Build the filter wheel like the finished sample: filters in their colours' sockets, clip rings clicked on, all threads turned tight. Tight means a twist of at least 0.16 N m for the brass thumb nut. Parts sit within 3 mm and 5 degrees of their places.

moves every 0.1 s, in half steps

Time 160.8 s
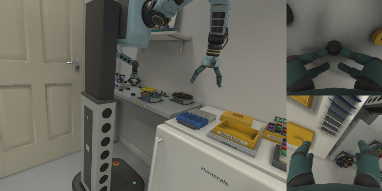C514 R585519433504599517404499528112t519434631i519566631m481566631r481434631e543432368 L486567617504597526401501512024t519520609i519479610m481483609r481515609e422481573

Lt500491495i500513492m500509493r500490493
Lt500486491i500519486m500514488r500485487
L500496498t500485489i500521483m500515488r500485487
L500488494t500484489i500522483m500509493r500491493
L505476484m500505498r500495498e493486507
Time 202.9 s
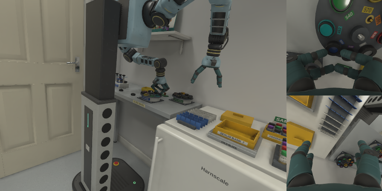C514 R585519433504599517404499528112t519434631i519566631m481566631r481434631e542432368 L539556504516597521420500560025t519520608i519479609m481493603r481507604e475495545

L449460518500520500500t500506502i500495502m500487503r500513502
L428460526500530500500t500503501i500497501m500486505r500515504e455482568
L406468532500540500500m500487504r500513504
L394480535500546500500m500492504r500508504
L386494535500550502500m500495502
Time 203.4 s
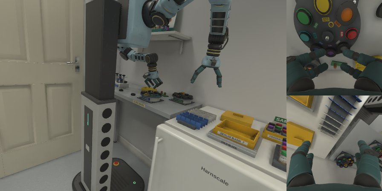C514 R585519433504598517404499528112t519434631i519566631m481566631r481434631e543432368 L525550510521596517436501577033t519525609i519475610m481478608r481523608e466492557

L384508533500550502500r500503502
L382522532500550502500
L382534530500550502500
L390546529500548502500
L400554526500542502500
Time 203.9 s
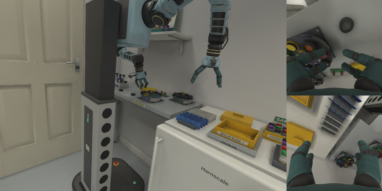C514 R585519433504598517404499528112t519434631i519566631m481566631r481434631e543432368 L504555516525596509464500593033t519524609i519475610m481476609r481525610e447487570

L421560520500532500500
L443558513500524500500
L464548507e480498504
L480536504
hold
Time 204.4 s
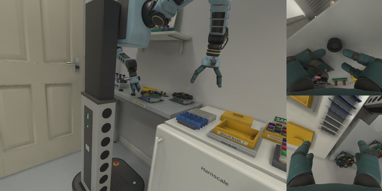C514 R585519433504599517404499528112t519434631i519566631m481566631r481434631e543432368 L495565518526596506477500597033t519524609i519475610m481476609r481525610e438485572

hold
L498504500
hold
hold
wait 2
L498506498
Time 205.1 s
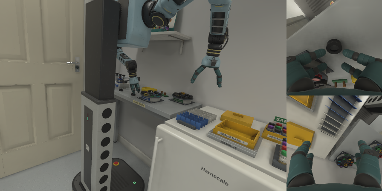C514 R585519433504599517404499528112t519434631i519566631m481566631r481434631e543432368 L495566518525597506477500597033t519524609i519475610m481476609r481525610e439485572

L498512498
L498512498
hold
hold
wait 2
Lt500490499i500511499m500505500r500490499
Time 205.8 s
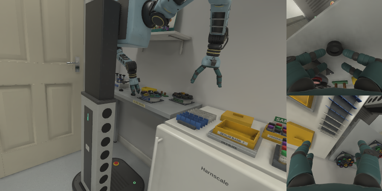C514 R585519433504599517404499528112t519434631i519566631m481566631r481434631e543432368 L495568518525597506477500597033t519524609i519475610m481476609r481525610e439486572

hold
Lt500495499i500506499m500505500r500495499
L498502500t500502500i500499499m500505500r500496500
Lm500505500
Lt500497498i500505497m500503498r500497498
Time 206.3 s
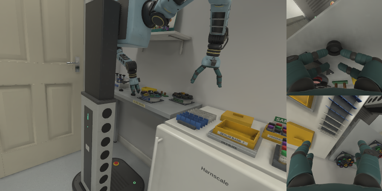C514 R585519433504599517404499528112t519434631i519566631m481566631r481434631e543432368 L495568518525597506477500597024t519520609i519480609m481483609r481516609e439486572

Lt500491495i500513493m500509494r500490493
Lt500487492i500519488m500514489r500485488
L498496500t500486491i500520485m500513489r500486489
L498488498t500486490i500521484m500509493r500492494
L503472494m500504498r500496499
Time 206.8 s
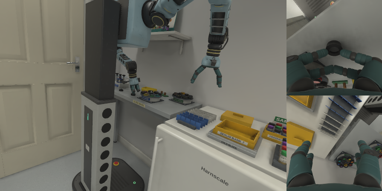C514 R585519433504599517404499528112t519434631i519566631m481566631r481434631e543432368 L495567518525597506477500597023t519519609i519480609m481493601r481504601e439486572

L511452485
L524434470
L542420450
L561416435500500502500
L576422422
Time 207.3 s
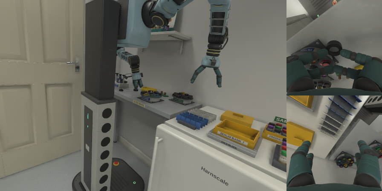C514 R585519433504599517404499528112t519434631i519566631m481566631r481434631e543432368 L501555512525597506477500597023t519519608i519480609m481493603r481504602e446486571

L587438415
L595458408
L597480410500500498500t500487491i500521484e610520423
L591500414
L578516427
